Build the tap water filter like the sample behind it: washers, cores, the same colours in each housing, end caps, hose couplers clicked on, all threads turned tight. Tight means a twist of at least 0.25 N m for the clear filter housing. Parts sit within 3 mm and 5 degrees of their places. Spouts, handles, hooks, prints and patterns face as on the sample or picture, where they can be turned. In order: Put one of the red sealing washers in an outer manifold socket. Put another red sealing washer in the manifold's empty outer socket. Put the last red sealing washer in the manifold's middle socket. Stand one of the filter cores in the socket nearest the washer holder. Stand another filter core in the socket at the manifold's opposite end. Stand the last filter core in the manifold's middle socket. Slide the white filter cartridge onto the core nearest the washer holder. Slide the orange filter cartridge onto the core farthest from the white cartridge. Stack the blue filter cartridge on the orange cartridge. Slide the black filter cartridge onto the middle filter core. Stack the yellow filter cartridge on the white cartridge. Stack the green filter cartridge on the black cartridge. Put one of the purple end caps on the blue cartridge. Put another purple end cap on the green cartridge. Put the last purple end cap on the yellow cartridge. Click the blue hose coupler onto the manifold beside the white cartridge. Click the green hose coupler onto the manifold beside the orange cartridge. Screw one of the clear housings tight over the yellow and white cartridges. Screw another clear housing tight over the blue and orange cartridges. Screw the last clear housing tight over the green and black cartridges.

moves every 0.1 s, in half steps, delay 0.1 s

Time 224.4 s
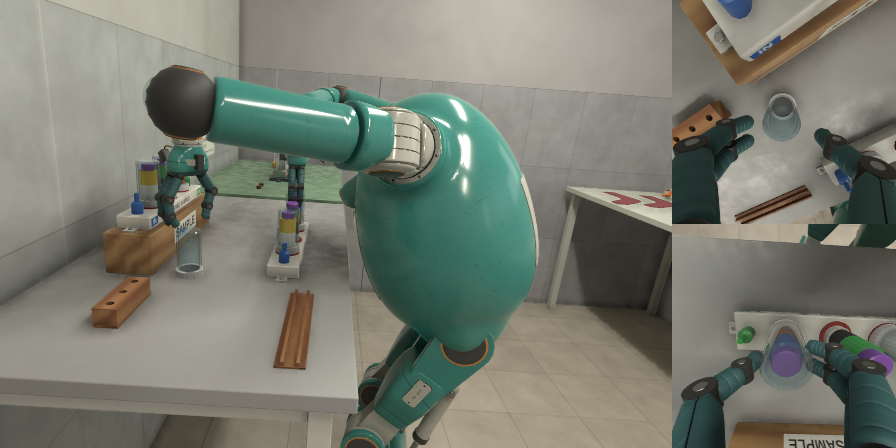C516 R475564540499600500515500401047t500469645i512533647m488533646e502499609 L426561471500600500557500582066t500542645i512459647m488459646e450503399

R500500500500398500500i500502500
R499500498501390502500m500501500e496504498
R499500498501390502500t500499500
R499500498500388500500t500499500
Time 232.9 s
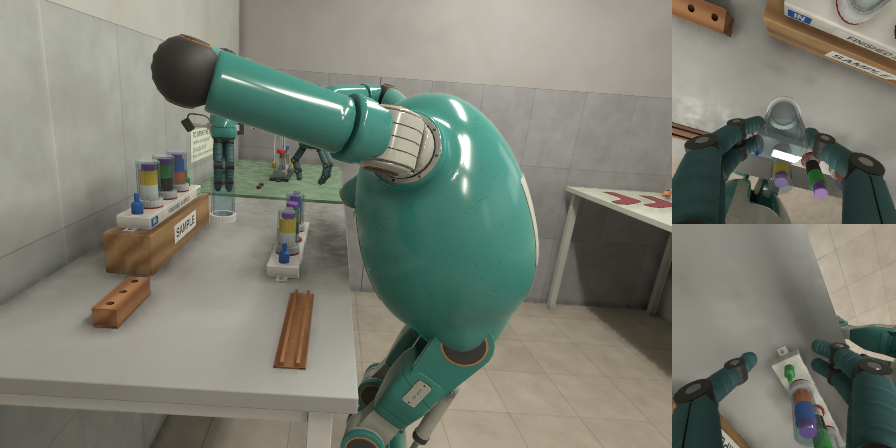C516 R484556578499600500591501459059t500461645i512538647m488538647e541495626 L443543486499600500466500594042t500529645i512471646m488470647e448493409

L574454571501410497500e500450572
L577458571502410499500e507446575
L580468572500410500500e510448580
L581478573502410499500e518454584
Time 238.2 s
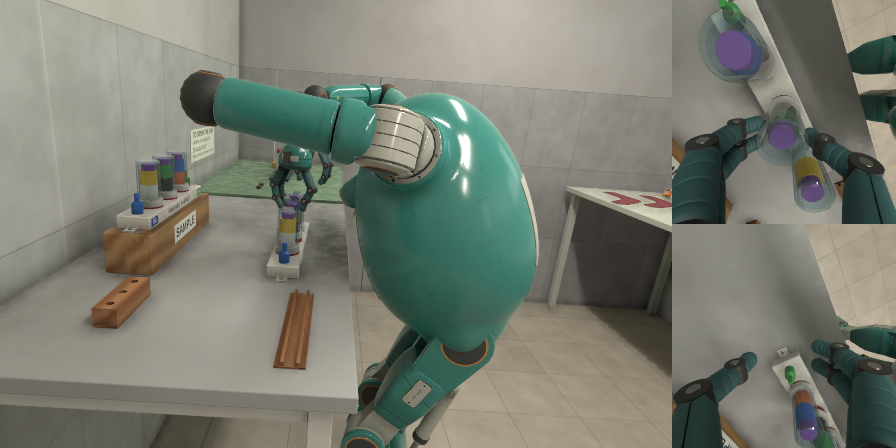C516 R484556578499600501591501459059t500461645i512538647m488538647e541495626 L477562516499600500582501443042t500529645i512471646m488470647e443502449

L502504499497608499500
L500504500498606501500
L500504500500600500500e500508500
L502504499500564500500
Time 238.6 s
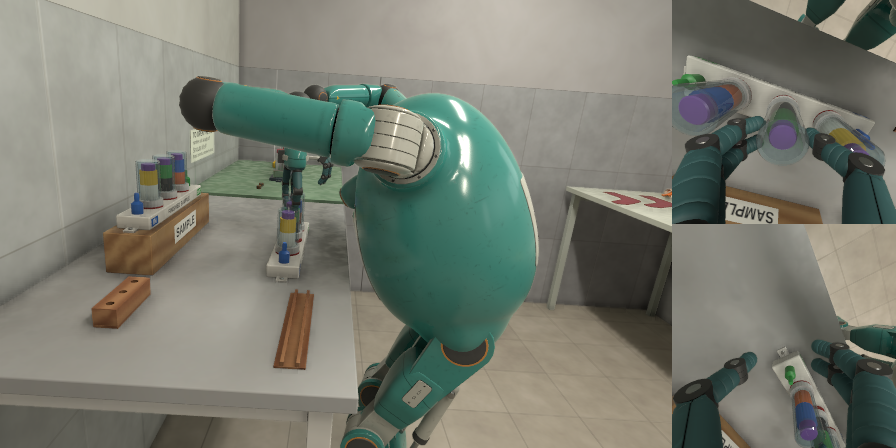C516 R484556578499600501591501459059t500461645i512538647m488538647e541495626 L476562516499600500528500404042t500529645i512471646m488470647e443505449

L502504499500526500500
hold
hold
L500500500500500500500
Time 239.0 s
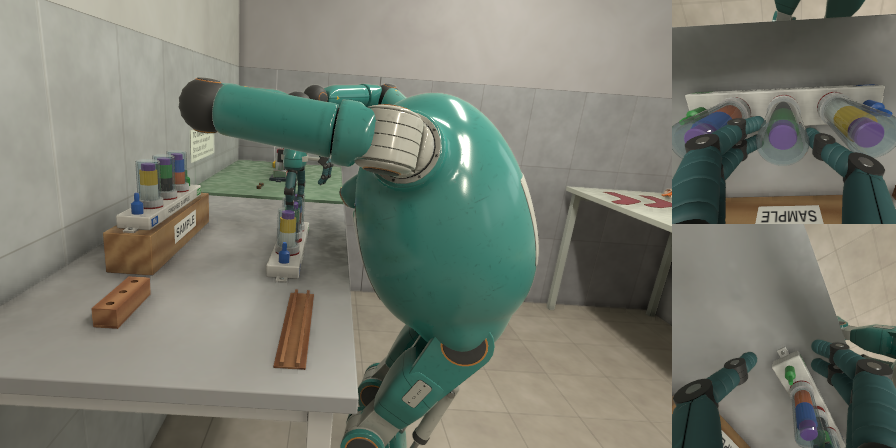C516 R484556578499600501591501459059t500461645i512538647m488538647e541495626 L476562516499600501490500401042t500529645i512471646m488470647e443505449

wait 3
L500502500500498500500t500484496i500513497m500513497
L503504501499490498500t500493499i500505499m500506499
L503506501499468498500t500501500i500499500m500499500
L502506499499444498500t500502500i500498500m500498500
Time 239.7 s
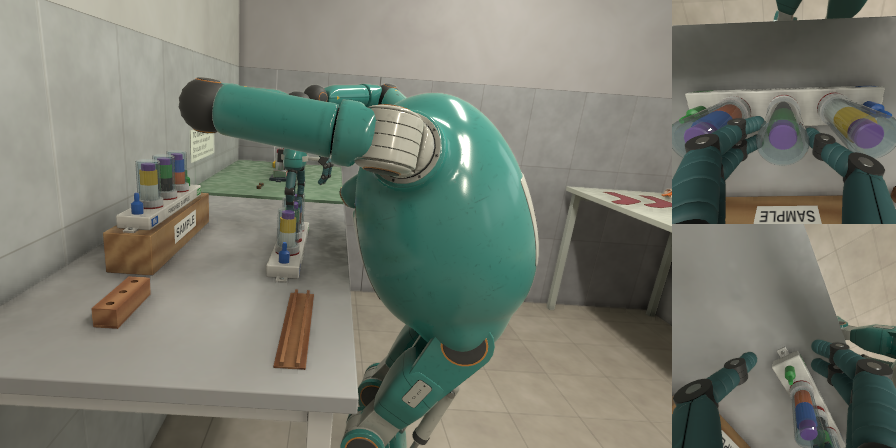C516 R484556578499600501591501459059t500461645i512538647m488538647e541495626 L476562516499600501491501400042t500530646i512471646m488470647e443505449

L502504499500420500500t500503500i500497500m500497500
L502502499500404500500t500503500i500496500m500496500
L501500502500398500500t500504500i500496500m500496500e501486502
L501500502500394500500i500497500
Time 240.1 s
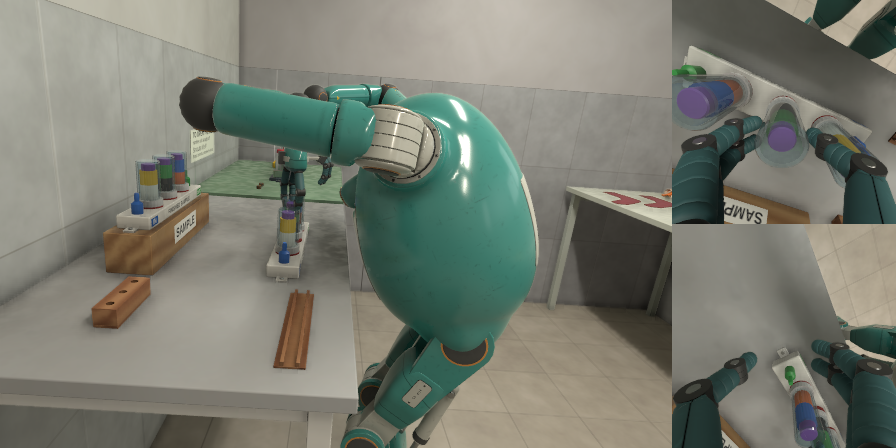C516 R484556578499600501591501459059t500461645i512538647m488538647e541495626 L477563516499600500546500411049t500533646i512468647m488467647e443505449

L501500502500394500500m500499500
L501500502500396500500
L500500500502396499500e502486496
L500500500502396499500
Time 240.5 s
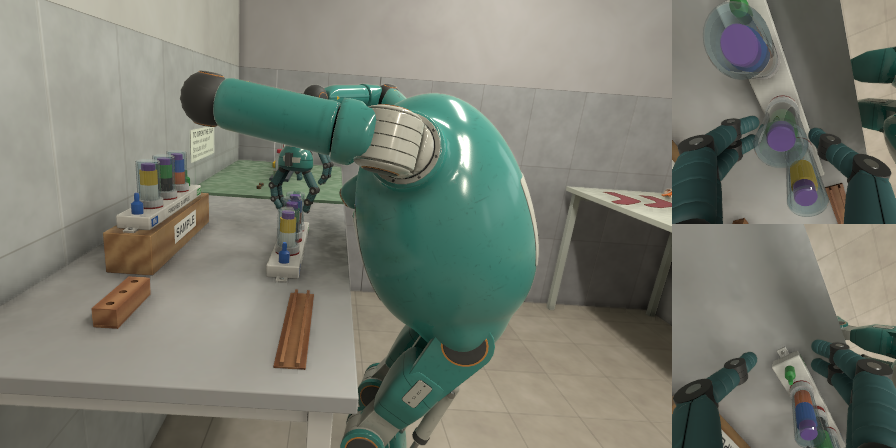C516 R484556578499600501591501459059t500461645i512538647m488538647e541495626 L477563516499600500595501469054t500536646i512465646m488464647e443502450

L500500500500394500500
L499502503500394500500
L499498503500396500500e504482502
L498500501500396500500
